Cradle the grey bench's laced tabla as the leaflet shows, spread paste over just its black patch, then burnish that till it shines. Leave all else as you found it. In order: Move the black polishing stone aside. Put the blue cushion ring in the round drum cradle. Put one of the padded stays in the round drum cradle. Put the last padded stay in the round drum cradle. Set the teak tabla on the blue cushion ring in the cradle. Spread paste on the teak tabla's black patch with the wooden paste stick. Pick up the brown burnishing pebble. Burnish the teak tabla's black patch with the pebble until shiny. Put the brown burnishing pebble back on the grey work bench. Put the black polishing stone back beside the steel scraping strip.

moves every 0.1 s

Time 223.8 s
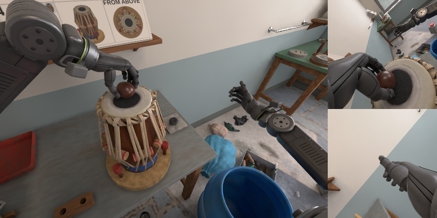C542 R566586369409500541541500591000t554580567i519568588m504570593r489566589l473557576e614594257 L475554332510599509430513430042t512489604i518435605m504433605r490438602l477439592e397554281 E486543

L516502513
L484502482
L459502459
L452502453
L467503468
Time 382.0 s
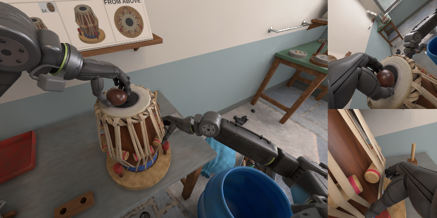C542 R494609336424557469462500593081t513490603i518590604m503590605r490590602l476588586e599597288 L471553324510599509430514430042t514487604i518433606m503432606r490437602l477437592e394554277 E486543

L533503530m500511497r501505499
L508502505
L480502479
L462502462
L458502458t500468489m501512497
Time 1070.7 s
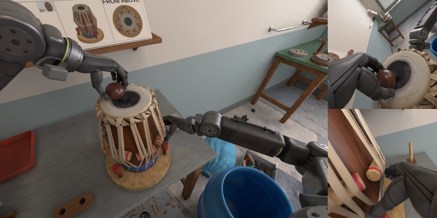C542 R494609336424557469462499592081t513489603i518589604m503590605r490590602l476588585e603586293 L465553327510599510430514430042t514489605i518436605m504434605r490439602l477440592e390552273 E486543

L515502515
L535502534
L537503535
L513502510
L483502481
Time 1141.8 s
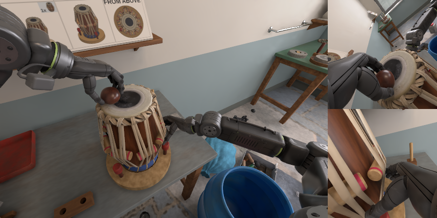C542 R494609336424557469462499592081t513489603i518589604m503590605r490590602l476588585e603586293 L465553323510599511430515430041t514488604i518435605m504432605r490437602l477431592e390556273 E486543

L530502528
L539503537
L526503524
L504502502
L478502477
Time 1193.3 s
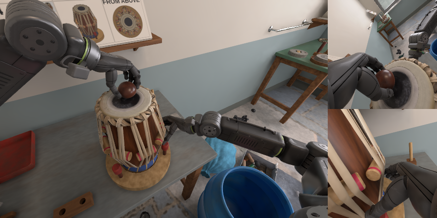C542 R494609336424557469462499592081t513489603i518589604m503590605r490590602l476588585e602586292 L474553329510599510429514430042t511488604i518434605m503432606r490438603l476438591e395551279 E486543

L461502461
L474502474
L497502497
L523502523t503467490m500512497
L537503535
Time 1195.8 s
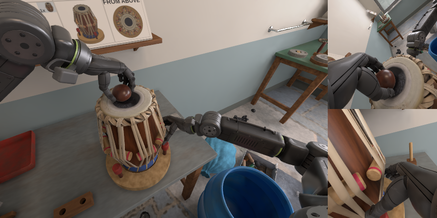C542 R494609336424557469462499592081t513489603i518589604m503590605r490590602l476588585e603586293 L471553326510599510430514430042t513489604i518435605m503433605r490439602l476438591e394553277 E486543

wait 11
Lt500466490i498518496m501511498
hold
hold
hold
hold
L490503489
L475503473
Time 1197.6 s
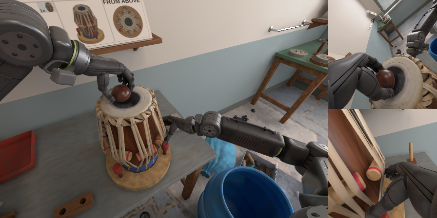C542 R494609336424557469462499592081t513489603i518589604m503590605r490590602l476588585e602586292 L470553325510599510430514430042t512488604i517434605m503432606r489438603l476438591e393553277 E486543

L476503474
L493503491
L517502517
L537502536
L533503532
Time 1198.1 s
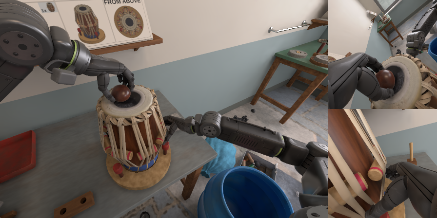C542 R494609336424557469462499593081t513489603i518589604m503590605r490590602l476588585e603586293 L473553328510599510430514430042t512488604i517434605m503433606r489438603l476438591e394553277 E486543

L514503511500499500500
L487503484
L466502465
L467502467
L482503483
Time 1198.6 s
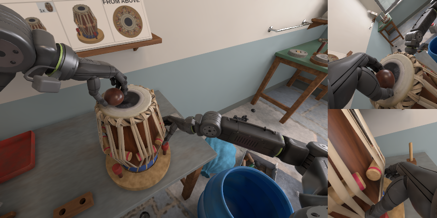C542 R494609336424557469462499592081t513489603i518589604m503590605r490590602l476588585e603586293 L467553321510599511430515430042t512488604i517434605m503432606r489438603l476438591e390554273 E486543

L508503508
L530503529
L533503531
L521503519
L497502495
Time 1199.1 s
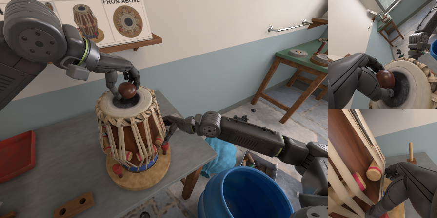C542 R494609336424557469462499593081t513489603i518589604m503590605r490590602l476588585e602586293 L474553329510599510430514430042t512488604i517435605m503433606r489438603l476438591e397553280 E486543

L474503473
L468503467
L475502475
L497502497
L522503521
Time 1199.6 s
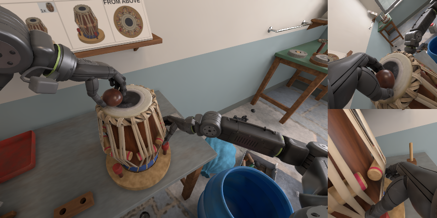C542 R494609336424557469462499592081t513489603i518589604m503590605r490590602l476588585e603586293 L467553322510599511430515430042t512488604i517434605m503432606r489438603l476438591e390555273 E486543

L532503531
L529503527
L508503506
L481503480
L468503467
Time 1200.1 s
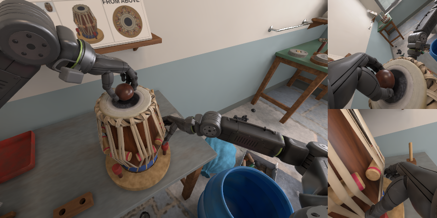C542 R494609336424557469462499592081t513489603i518589604m503590605r490590602l476588585e602586292 L471553325510599510430514430042t512488604i517434605m503432606r489438603l476438591e395554278 E486543

L467502467
L487502487
L514503514
L532503531
L537503535
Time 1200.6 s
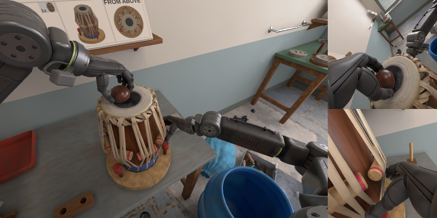C542 R494609336424557469462499593081t513489603i518589604m503590605r490590602l476588585e603586293 L472553327510599510430514430042t512488604i517434605m503432606r489438603l476438591e394554277 E486543

L518503516
L489502487
L467503467
L459503459
L477503477
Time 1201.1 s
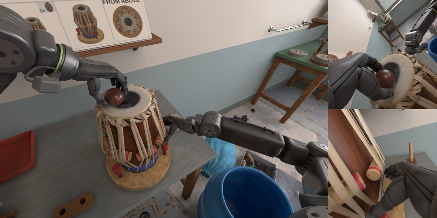C542 R494609336424557469462499592081t513489603i518589604m503590605r490590602l476588585e603586292 L467553321510599511430515430042t512488604i517434605m503432606r489438603l476438591e390555274 E486543

L507502506
L533503532
L545503543
L528503526
L497503494
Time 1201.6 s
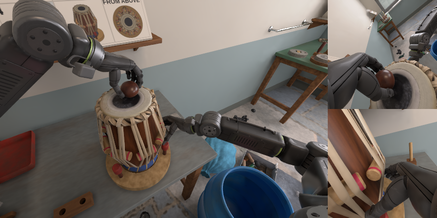C542 R494609336424557469462499593081t513489603i518589604m503590605r490590602l476588585e602586292 L476553330510599510430513430042t512488604i517435605m503433606r489438602l476438591e399554282 E486543

L468503467
L453503453
L468503468
L499503499
L528503528
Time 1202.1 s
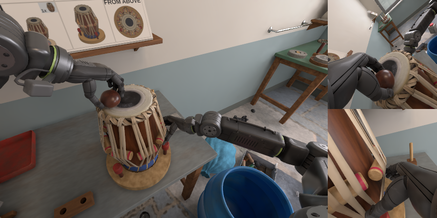C542 R494609336424557469462499593081t513489603i518589604m503590605r490590602l476588585e603586293 L467553321510599511430515430042t512488604i517435605m503432606r489438603l476438591e390556273 E486543

L545503544
L533503530
L506503503
L476503475
L459503459
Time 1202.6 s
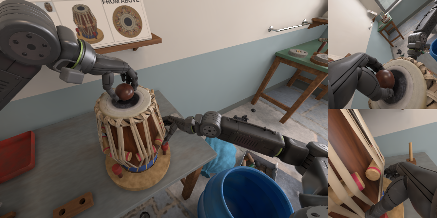C542 R494609336424557469462499592081t513489603i518589604m503590605r490590602l476588585e602586292 L473553327510599510430514430042t512488604i517434605m503432606r489438603l476438591e396555279 E486543

L467503467
L490503490
L518503517
L537503536
L532503530
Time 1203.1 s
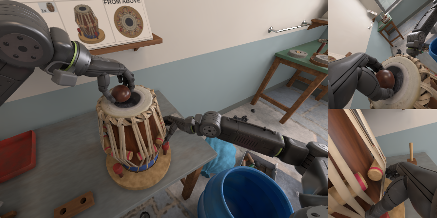C542 R494609336424557469462499593081t513489603i518589604m503590605r490590602l476588585e603586293 L473553327510599510430514430042t512488604i517435605m503433606r489438603l476438591e395555278 E486543

L511503508
L494503492
L490503489
hold
hold
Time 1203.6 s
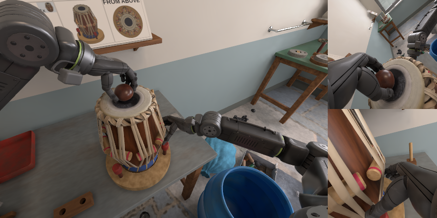C542 R494609336424557469462499592081t513489603i518589604m503590605r490590602l476588585e603586293 L473553326510599511430515430042t512488604i517434605m503432606r489438603l476438591e396555279 E486543

hold
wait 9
L498502498e498495498
L498501498t501475494i500514498m500509498r501505499e495492497
L498500498t500491499i500505499m500503499r500502500
Lt500501500i500499500m500499500r500499500l500499500
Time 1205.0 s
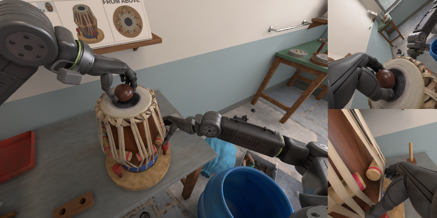C542 R494609336424557469462499592081t513489603i518589604m503590605r490590602l476588585e603586292 L473553326510599510430514430043t512488604i518434605m503432606r489438603l476438591e394553278 E486543

Lt500501500m500499500r500499500l500498500
Lt500502500i499498500m500498500r500498500l500497500
Lt500502500i499498500m500498500r500498500l500497500
Lt500506500i500495500m500495500r500493500l500493500
L500500499t500506500i500493500m500494500r501490499l501492501
Lt500504500i501495500m500497500r501492499
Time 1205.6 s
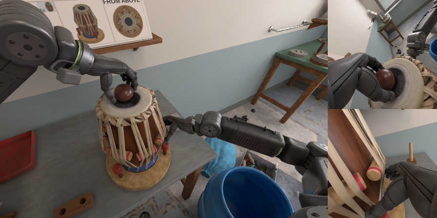C542 R494609336424557469462499592081t513489603i518589604m503590605r490590602l476588585e603586292 L472553326510599510430514430055t512495604i517428605m503426606r489430603l476430592e395553278 E486543

Lt500501500i501499500m501500500l500495500
Lt501499500m501502500r500499500
hold
Li500501500l500499500
Lt500499500
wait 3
L500499499
L500498500500501500500e498495498
L500497500
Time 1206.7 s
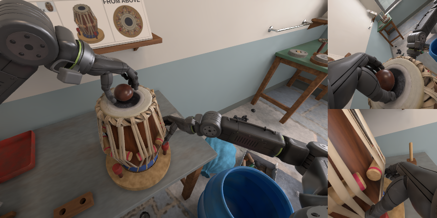C542 R494609336424557469462499592081t513489603i518589604m503590605r490590602l476588585e603586292 L473553326510599510430514430055t513495604i518427605m504426606r490426602l477425592e395552278 E486543

hold
hold
hold
Lt500496500i500503500m500503500r500503500l500502500
Lt500494500i500505500m500505500r500505500l500505500
Li500505500m500505500r500505500
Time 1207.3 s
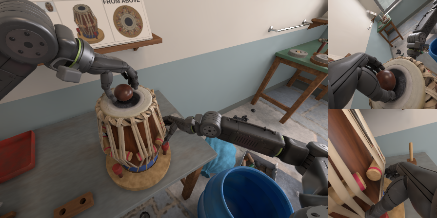C542 R494609336424557469462499592081t513489603i518589604m503590605r490590602l476588585e603586292 L473553327510599510430514430051t513492604i518429605m504429606r490428602l477427592e394551277 E486543

Lt500495500i500505500m500505500r500505500l500504500
Lt500501500i500505500m500505499r500505500l500505500
Li500505500m500501499r500505500l500505500
Lt500494500i500502500m500502499r500505500l500505500
Lt501479497i499507499m500504499
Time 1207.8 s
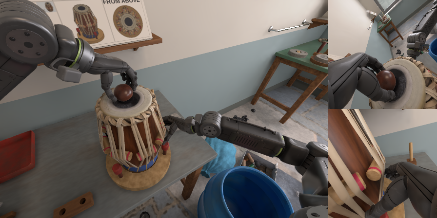C542 R494609336424557469462499592081t513489603i518589604m503590605r490590602l476588585e603586292 L473553327510599510430514430046t513492604i518434605m504432605r490436602l477435592e394551277 E486543

Lt502467493i499513498m500508499
Lt503466491i499516497m500509498
Lt502467490i500518496m500512497r500505499l500501500
Li500519496m500513497l500502500
hold
Li499519496
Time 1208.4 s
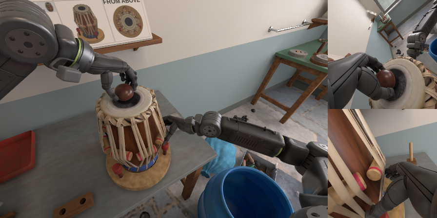C542 R494609336424557469462499592081t513489603i518589604m503590605r490590602l476588585e603586292 L473553327510599510430514430042t514487604i518434605m503432605r489438602l476438592e394551277 E486543

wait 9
Lt500468490
hold
L500501499
L500502499
hold
L497502496
L483502482
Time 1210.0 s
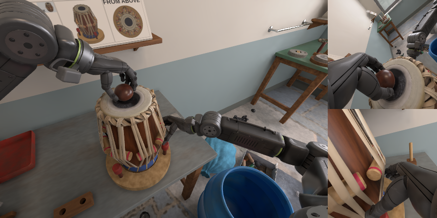C542 R494609336424557469462499592081t513489603i518589604m503590605r490590602l476588585e603586293 L473553326510599510430514430042t513487604i518434605m503432605r489438602l476438592e394551277 E486543

L470502470
L476502476
L495502494
L521502519
L536502534
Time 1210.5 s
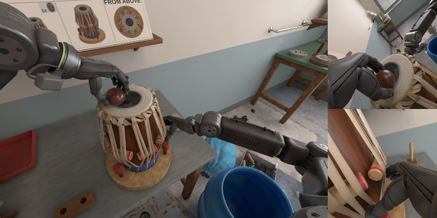C542 R494609336424557469462499593081t513489603i518589604m503590605r490590602l476588585e603586293 L468553322510599510430514430042t512488604i518435605m503432605r489438602l477438592e391552274 E486543

L529503527
L510502508
L484502483
L468502468
L470502470
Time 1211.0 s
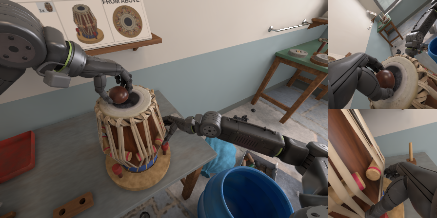C542 R494609336424557469462499592081t513489603i518589604m503590605r490590602l476588585e603586292 L468553322510599510430514430042t512488604i518435605m503432605r489438602l477438592e391552275 E486543

L484502484
L510502509
L529502528
L532502530
L521502519
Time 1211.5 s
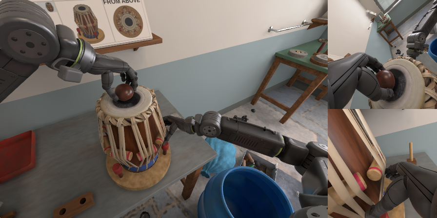C542 R494609336424557469462499593081t513489603i518589604m503590605r490590602l476588585e603586293 L473553327510599509429514430042t512488604i518435605m503433605r489438602l477438592e395552278 E486543

L495502493
L473502473
L466502466
L474502474
L500502500500500500500
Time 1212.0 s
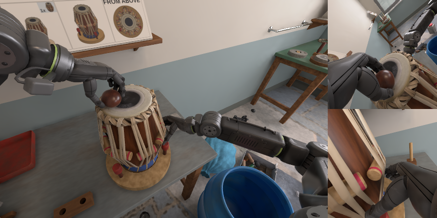C542 R494609336424557469462499592081t513489603i518589604m503590605r490590602l476588585e603586293 L466553320510599511430515430042t512488604i518435605m503432605r489438602l477438592e389553272 E486543

L525502524
L536502534
L532503529
L505502503
L478502477t503466490i499517496
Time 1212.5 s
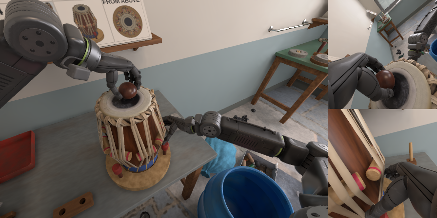C542 R494609336424557469462499593081t513489603i518589604m503590605r490590602l476588585e602586292 L474553328510599510430514430042t511488604i518435605m503432605r489438602l477438592e396552280 E486543

L462502462
L463502464
L489502490
L519502519
L540502538
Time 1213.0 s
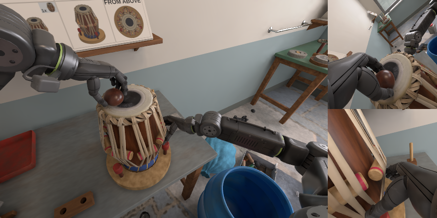C542 R494609336424557469462499593081t513489603i518589604m503590605r490590602l476588585e603586293 L469553323510599510430515430042t512488604i518435605m503433605r489438602l477438592e390554274 E486543

L542503539
L516502512
L487502484
L476502476
L482502482
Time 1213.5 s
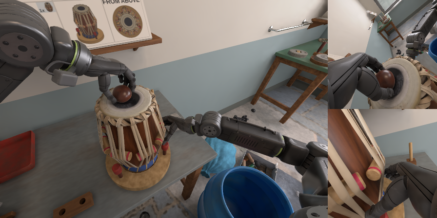C542 R494609336424557469462499592081t513489603i518589604m503590605r490590602l476588585e603586293 L471553324510599510430515430042t512488604i518434605m503432605r489438602l477438592e394553277 E486543

hold
hold
hold
hold
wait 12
L501502501
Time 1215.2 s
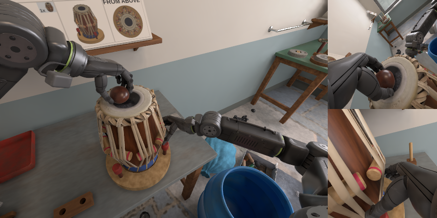C542 R494609336424557469462499592081t513489603i518589604m503590605r490590602l476588585e603586293 L470553324510599510430514430042t512488604i518434605m503432605r489438602l477438592e393553276 E486543

L514502514
L528502527499499500500
L517503516
L493503491
L466502465501500500500
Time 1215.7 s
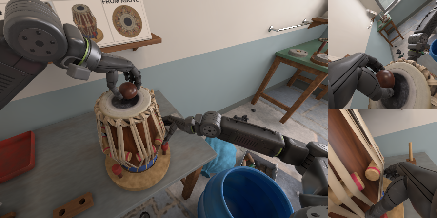C542 R494609336424557469462500592081t513489603i518589604m503590605r490590602l476588585e602586292 L473553327510599509430513430042t513488604i518434605m503432605r489438602l477438592e396552280 E486543

L455502456
L473502474
L502502501
L529502527
L541503539
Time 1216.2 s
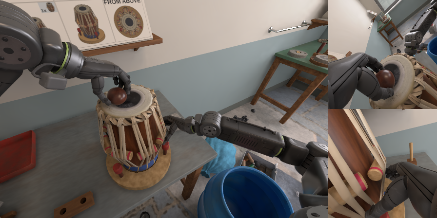C542 R494609336424557469462499593081t513489603i518589604m503590605r490590602l476588585e603586293 L471553324510599510430514430042t513488604i518434605m503432605r489438602l477438592e392554275 E486543

L527503525
L503502501
L477502476
L463502463t501468490i499519496m502513497r502504500
hold
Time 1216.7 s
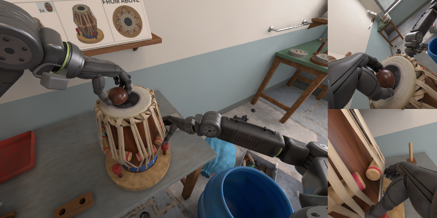C542 R494609336424557469462499592081t513489603i518589604m503590605r490590602l476588585e603586292 L468553321510599510430514430042t512488604i518434605m504432605r489437602l477438592e392554275 E486543

L491502491
L517502516
L534503533
L531503528
L514502511
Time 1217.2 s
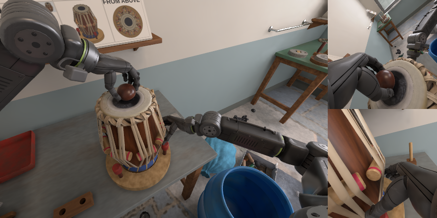C542 R494609336424557469462500593081t513489603i518589604m503590605r490590602l476588585e602586292 L475553328509599509430513430042t512488604i518435605m504433605r490438602l477438592e397553280 E486543

L487501486i499517496r500505499
L468501468
L468502469
L481502481
L507502506
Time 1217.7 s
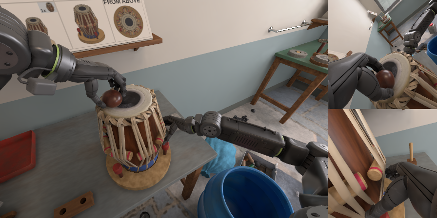C542 R494609336424557469462499592081t513489603i518589604m503590605r490590602l476588585e603586293 L467553320510599510430515430042t512488604i518435605m504432605r489438602l477438592e390555273 E486543

L528503527t503467490i499518496m500512497r501505499
L533503531
L524503522
L499502497
L475502475
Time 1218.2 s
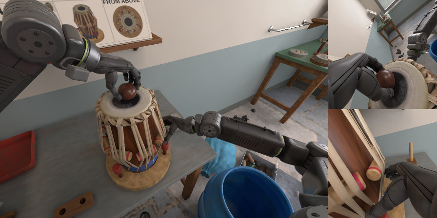C542 R494609336424557469462499592081t513489603i518589604m503590605r490590602l476588585e602586292 L474553327510599509430513430042t513488604i517435605m504432605r489438602l477438592e397554280 E486543

L466503466
L470502470
L495502495
L521503520
L536503534
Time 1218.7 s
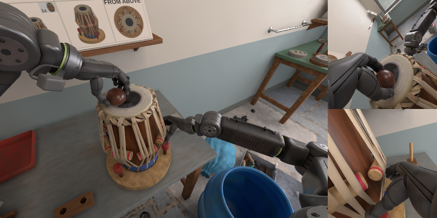C542 R494609336424557469462499593081t513489603i518589604m503590605r490590602l476588585e603586293 L470553324510599510430514430042t513488604i517435605m504433605r489438602l477438592e392555275 E486543

L535503533
L510503508
L482502481
L463502463
L460502460
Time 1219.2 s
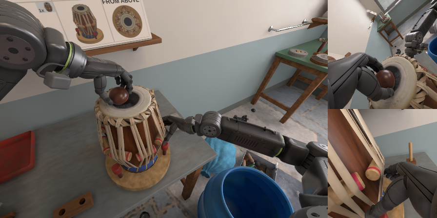C542 R494609336424557469462499592081t513489603i518589604m503590605r490590602l476588585e602586292 L470553323510599510430514430042t513488604i517435605m504433605r489438602l477438592e392555276 E486543

L484502484
L516502515
L539502538
L546503544
L521503518
